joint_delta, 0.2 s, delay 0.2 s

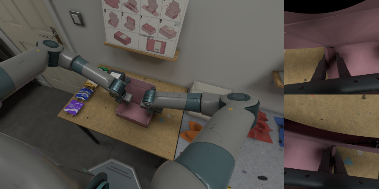R joints 78 32 -115 111 50 -68 92, 570 -156 18, 26 -5 -97, 1 -100 6, 12. L joints 76 19 -111 105 54 -74 95, 567 47 27, 25 5 -97, -4 -100 -6, 27. Torso joints 826. Base. Camera 163 -218 791, 54 19 -82, 34 -94 1

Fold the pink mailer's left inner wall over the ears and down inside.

R497488493489505490495496 L517504504514521479495485 T499 B500500500
